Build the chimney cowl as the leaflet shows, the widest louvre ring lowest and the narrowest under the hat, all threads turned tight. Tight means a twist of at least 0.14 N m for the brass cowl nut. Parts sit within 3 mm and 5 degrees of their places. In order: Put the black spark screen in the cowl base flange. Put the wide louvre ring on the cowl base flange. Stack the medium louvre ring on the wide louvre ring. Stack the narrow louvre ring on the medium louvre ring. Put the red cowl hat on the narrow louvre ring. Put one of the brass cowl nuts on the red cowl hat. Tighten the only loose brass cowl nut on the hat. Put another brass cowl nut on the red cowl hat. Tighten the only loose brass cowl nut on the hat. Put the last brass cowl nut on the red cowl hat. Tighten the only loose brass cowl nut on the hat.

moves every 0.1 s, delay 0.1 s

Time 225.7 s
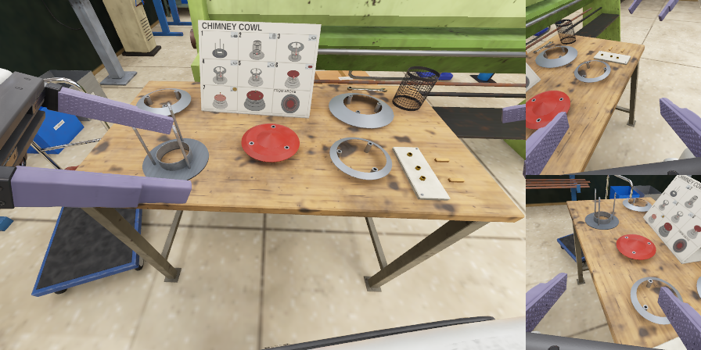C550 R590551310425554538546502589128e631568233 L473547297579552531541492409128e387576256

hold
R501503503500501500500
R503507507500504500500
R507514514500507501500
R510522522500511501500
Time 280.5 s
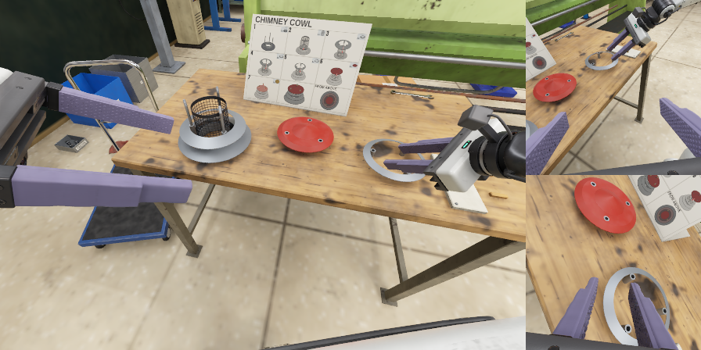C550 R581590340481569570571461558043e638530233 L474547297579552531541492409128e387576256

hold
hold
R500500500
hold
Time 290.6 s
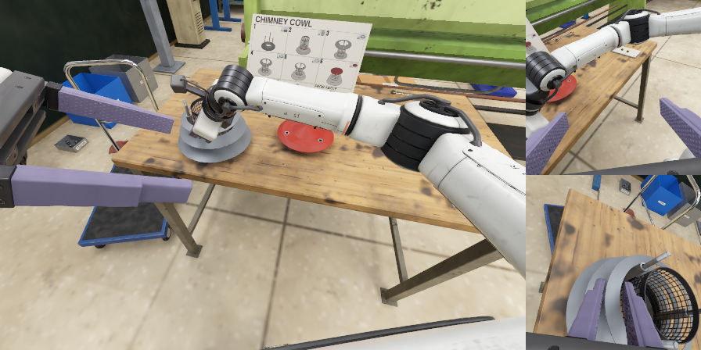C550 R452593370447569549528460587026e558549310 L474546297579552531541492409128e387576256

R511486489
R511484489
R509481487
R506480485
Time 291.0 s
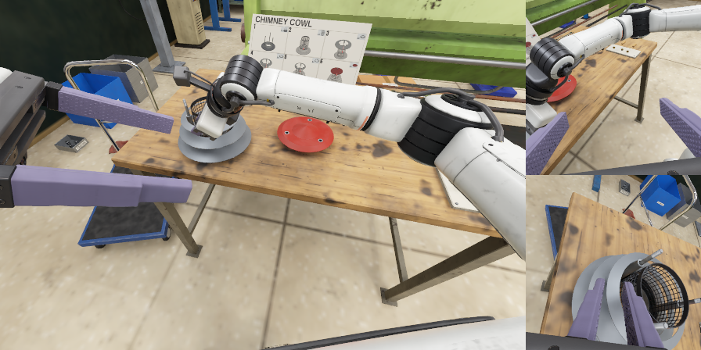C550 R456586366447569549528460587026e564546310 L474546297579552531541492409128e387576256

R503478485
R499478485
R498484488
R497490493
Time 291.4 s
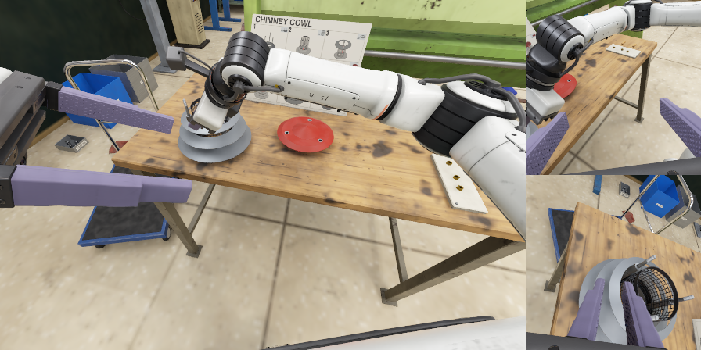C550 R457577359447569549528460587026e566542310 L474546297579552531541492409128e387576256

R498495497
hold
hold
hold
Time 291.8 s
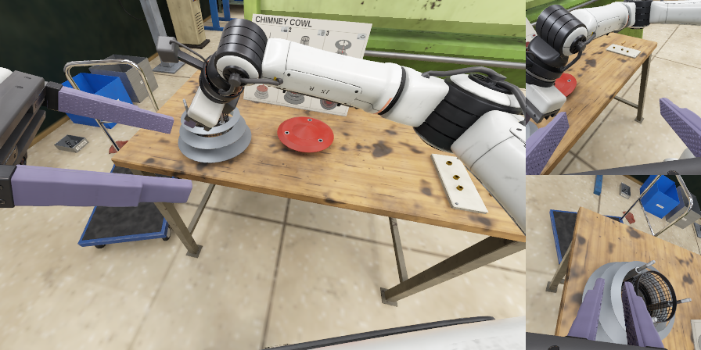C550 R457575358447569549528460587026e565541311 L474546297579552531541492409128e387576256

R506501499499500502540
R513502499498501505540e522505497
R524502499496501510540
R532502497494501514540
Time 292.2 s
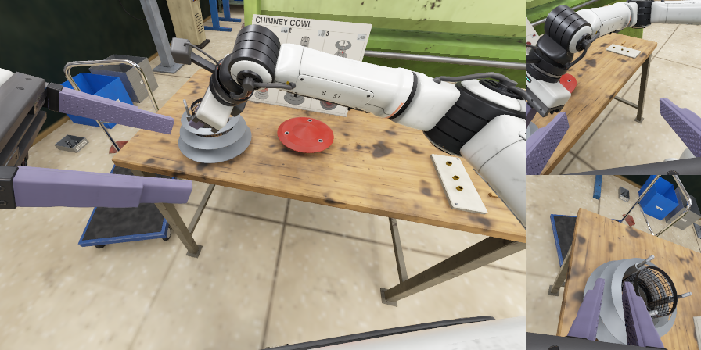C550 R463576357442566547532466588039e574545309 L474547297579552531541492409128e387576256

R535503497493502515540
R535502497493502516540
R533502496493502517540
R532502496492503517528
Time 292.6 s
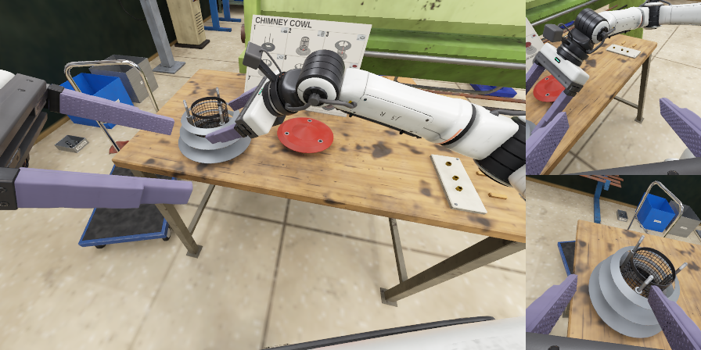C550 R478577356428555542541485590119e596554300 L474547297579552531541492409128e387576256

R530501496492504516500
R529501496493505516500
R527502496493505516500
R526502497492505516500
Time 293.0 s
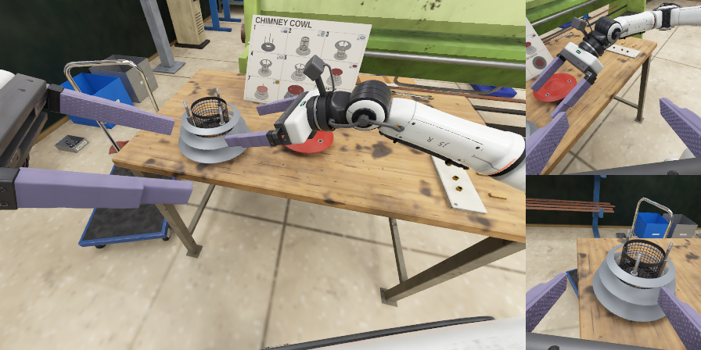C550 R491578354419541542549506587128e610559288 L474547297579552531541492409128e387576256

R525502497492506515500
R524502497492506515500e521500477
R523502498492507515500
R523503499492508514500
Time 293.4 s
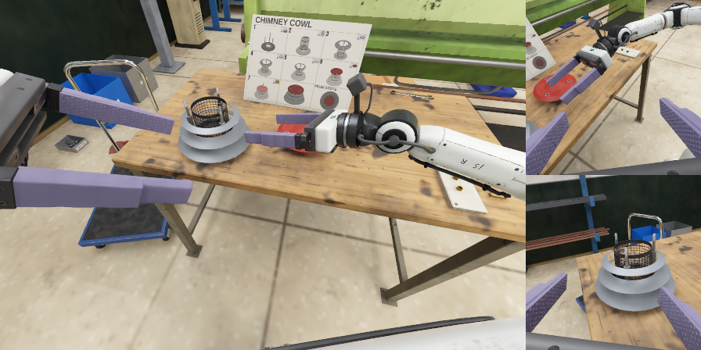C550 R502578353415527546553529580128e620559277 L474547297579552531541492409128e387576256

R521503498492508514500
R521503499492508514500
R520503500492509513500
R519504501492509513500
